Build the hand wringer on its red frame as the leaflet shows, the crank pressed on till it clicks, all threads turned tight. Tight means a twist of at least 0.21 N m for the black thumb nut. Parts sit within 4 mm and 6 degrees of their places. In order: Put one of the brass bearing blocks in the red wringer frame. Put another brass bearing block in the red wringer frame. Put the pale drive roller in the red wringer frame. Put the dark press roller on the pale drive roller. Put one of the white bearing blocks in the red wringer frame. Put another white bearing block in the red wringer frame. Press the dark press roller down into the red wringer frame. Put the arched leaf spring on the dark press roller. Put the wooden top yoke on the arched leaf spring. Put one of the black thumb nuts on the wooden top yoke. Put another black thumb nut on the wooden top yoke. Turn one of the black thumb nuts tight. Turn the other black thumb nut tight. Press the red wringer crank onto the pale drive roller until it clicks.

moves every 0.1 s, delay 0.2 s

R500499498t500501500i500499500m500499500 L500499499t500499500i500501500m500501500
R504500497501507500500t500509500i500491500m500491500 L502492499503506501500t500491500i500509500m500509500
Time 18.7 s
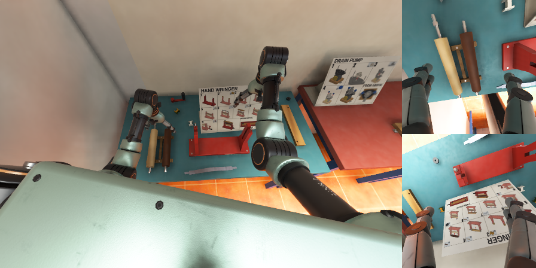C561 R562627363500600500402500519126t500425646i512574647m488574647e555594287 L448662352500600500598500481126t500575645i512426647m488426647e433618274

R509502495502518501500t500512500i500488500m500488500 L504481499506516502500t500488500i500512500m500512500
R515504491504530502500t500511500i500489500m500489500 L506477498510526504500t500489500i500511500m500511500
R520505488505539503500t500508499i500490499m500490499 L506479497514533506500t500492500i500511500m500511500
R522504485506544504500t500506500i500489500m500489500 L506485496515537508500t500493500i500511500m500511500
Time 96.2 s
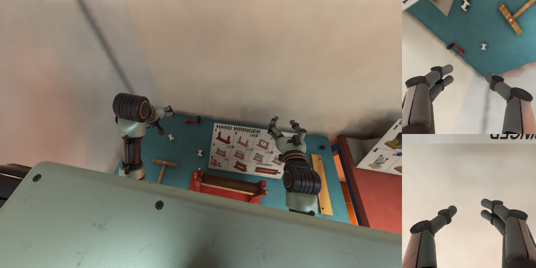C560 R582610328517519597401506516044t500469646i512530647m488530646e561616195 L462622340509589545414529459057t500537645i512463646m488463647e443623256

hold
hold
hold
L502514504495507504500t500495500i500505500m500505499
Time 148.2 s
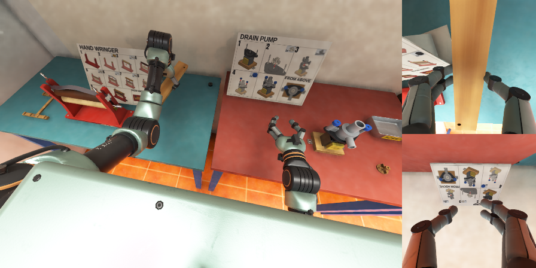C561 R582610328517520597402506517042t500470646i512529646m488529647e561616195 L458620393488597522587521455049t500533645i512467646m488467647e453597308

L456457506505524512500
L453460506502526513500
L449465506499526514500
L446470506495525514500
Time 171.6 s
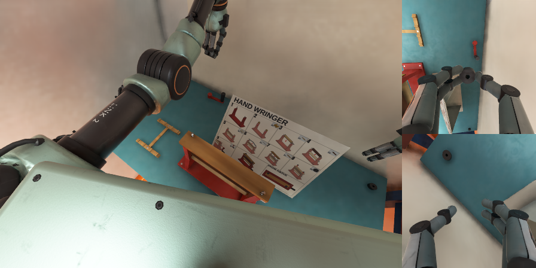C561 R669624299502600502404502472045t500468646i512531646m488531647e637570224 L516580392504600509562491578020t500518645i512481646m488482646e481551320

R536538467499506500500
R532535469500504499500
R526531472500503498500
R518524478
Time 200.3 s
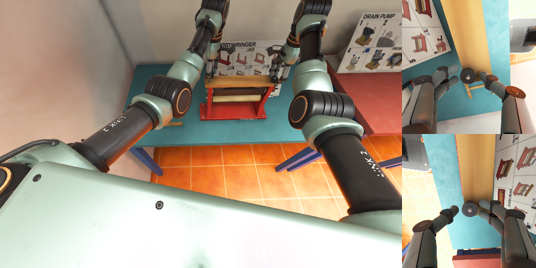C561 R584602380500600499490501599037t500472646i512527647m488526646e572563303 L514602387500600499483499401037t500528646i512474647m488473647e481565317

R500499499500443500500 L500499499500444500500
R499499499500444500500 L499499499500445500500
R498498498500444500500 L498498499500444500500
R498498498500444500500 L498498499501444500500
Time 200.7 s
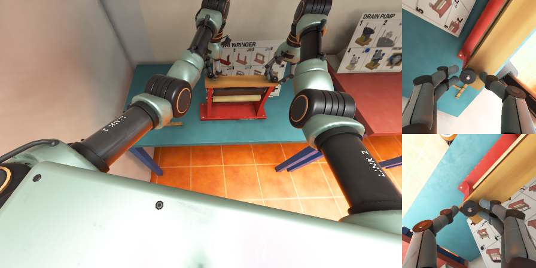C561 R584602380500600500420501560037t500472646i512527647m488526646e572563303 L514603387500600499561500421037t500528646i512474647m488473647e482565317

R499499498500444500500 L499499499501444500500
R499499499500444500500 L499499498500444500500
R498499498500445500500 L498499498500446500500
R498499498500443500500 L498499499500443500500
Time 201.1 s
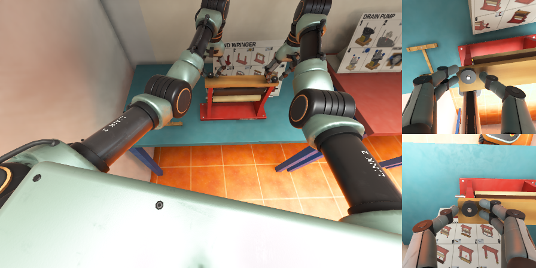C561 R584602380500600500402500481037t500472646i512527647m488526646e572563303 L514602387500600500600500492037t500528646i512474647m488473647e481565317

R498499498500445500500 L498499498500445500500
R498498498500450500500 L498499498500450500500
R499499497500469500500 L499499498500469500500
R499499497500489500500 L499499498500489500500
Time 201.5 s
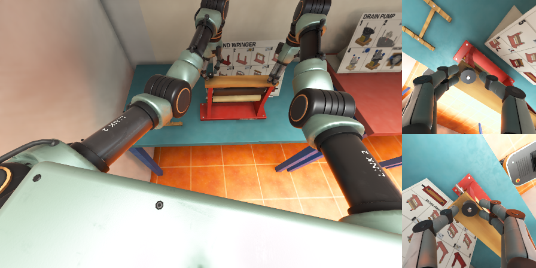C561 R583602380500600500448500415037t500472646i512527647m488526646e572562303 L513602387500600500574500567037t500528646i512474647m488473647e481565317

hold
L499499498
Rt500506499i500495500m500495500 Lt500495500i500505500m500506500
R499498498500501500500
Rt500506500i500495500 L499499498500501500500t500494500i500505500m500506500
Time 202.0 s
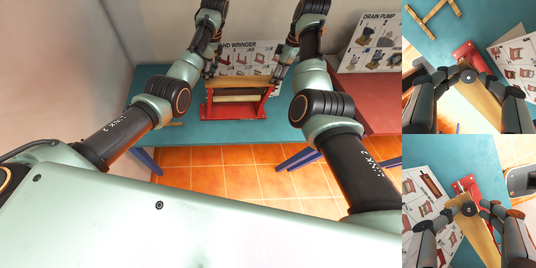C561 R583602380500600500464500407037t500472646i512527647m488526646e572563303 L513602387500600500560500580037t500528646i512474647m488473647e481565317

R500499498500502500500t500505500i500495500m500495500 L499499498500502500500t500494500i500505500m500506500
Rt500502500i500495500m500495500 L499499498500502500500t500495500i500505500m500506500
R499499498500502500500t500499500i500495500 L499499498500502500500t500499500i500505500m500506500
R499499497500503500500i500494500m500499500 L499499498500503500500i500505500m500501499
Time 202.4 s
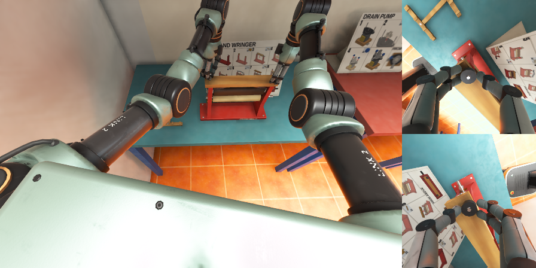C561 R583602380500600500462500407026t500478646i512521647m488521646e572562303 L513602387500600500561500579025t500521646i512479647m488480647e481565317

R499499498501505500500t500506498i500497499m500498499 L499499498500505500500t500495498i500502499m500504498
R500499498500512500500t500512496i500495497m500494497 L500499499501512500500t500488496i500505498m500508497
R500499499500530500500i500496498m500494498 L500499499501530500500t500484494i500508496m500511496
R500499498500547500500t500509497i500495498m500495499 L500499498500547500500t500488496i500507497m500510497
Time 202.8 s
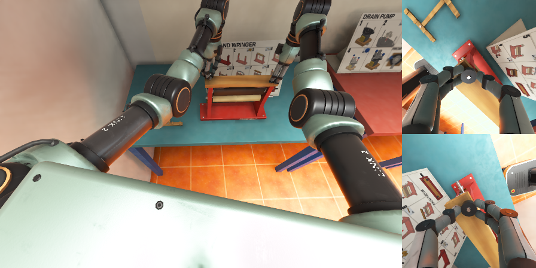C561 R583602380500600500456500410022t500479645i512518647m488518646e572562303 L513602388500600500567500574022t500521646i512483647m488482647e481565317

R500498497500554499500t500509497i500493498m500494499 L499498498500555499500i500508497m500511497
R500499497500556499500t500511497i500491497m500493498 L499498498500556499500
R500499497500558500500t500511496m500492497 L499499498500557500500t500488496
R500499497500556500500t500514495i500489496m500491497 L499499497500556500500t500486495i500509497m500512496
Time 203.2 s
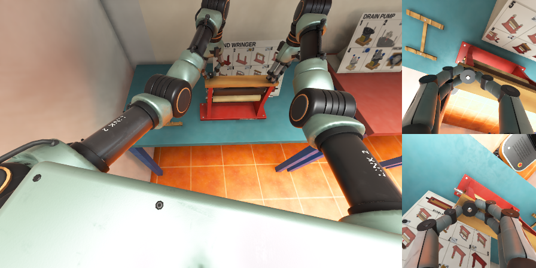C561 R584602380500600500414500449020t500481645i512518646m488518646e572562303 L514602387500600500597500525020t500519645i512483646m488481647e481565317

R500499497500556500500m500490496 L499499497500557500500t500485494m500513495
R499499497500557499500 L499499498500557499500t500484494i500510497
R499499497500557499500m500490497 L499498497500557499500
R499498497500557500500 L499498497501557500500
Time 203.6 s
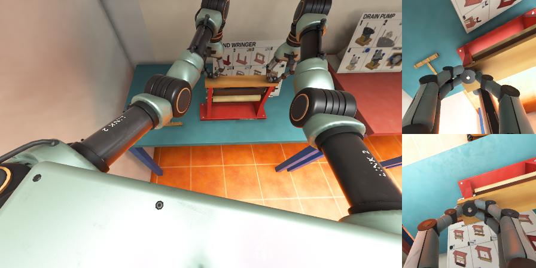C561 R584602380500600499405500530019t500481645i512518646m488517646e572562303 L514603387500600499583500444019t500519645i512483646m488482647e481565317

R499499497501557500500 L499499498501557500500t500487495i500508497m500511496
R499499497501557500500 L499499498500557500500t500488496i500507498m500510497
R499498497500556500500 L498499498500556500500t500488495m500511496
R499499497500556500500 L498499498500556500500t500489496i500506498m500510497
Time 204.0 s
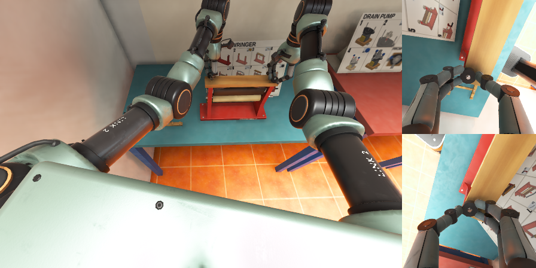C561 R584603380500600500470500595019t500481645i512518646m488517646e572563303 L514603387500600500503500400019t500519645i512483646m488482647e482565317

R499499497500557500500 L498499498500557500500t500488496i500507498
R499499497500557500500 L498499498500557500500t500486495i500508497m500511496
R499499497500557500500 L498499498500557500500t500488496i500507498m500510497
R499499498500556500500 L499499498500556500500t500487495i500508497m500511496
